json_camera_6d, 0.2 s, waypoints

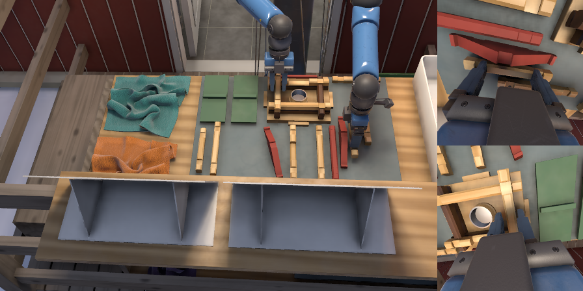R 205 -205 1655, 5 77 64, -100 -1 9, 29. L 444 -45 1578, 7 57 82, 8 -82 56, 88. Base. Camera 1366, -7 -56 -82
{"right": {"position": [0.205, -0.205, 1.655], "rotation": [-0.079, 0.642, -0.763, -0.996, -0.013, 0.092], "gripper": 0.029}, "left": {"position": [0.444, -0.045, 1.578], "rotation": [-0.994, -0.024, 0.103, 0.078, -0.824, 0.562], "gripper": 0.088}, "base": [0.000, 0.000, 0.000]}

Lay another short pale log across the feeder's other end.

{"right": {"position": [0.204, -0.212, 1.636], "rotation": [0.014, 0.640, -0.769, -0.997, 0.067, 0.038], "gripper": 0.029}, "left": {"position": [0.441, -0.062, 1.554], "rotation": [-0.995, -0.025, 0.101, 0.078, -0.825, 0.560], "gripper": 0.078}, "base": [0.000, 0.000, 0.000]}
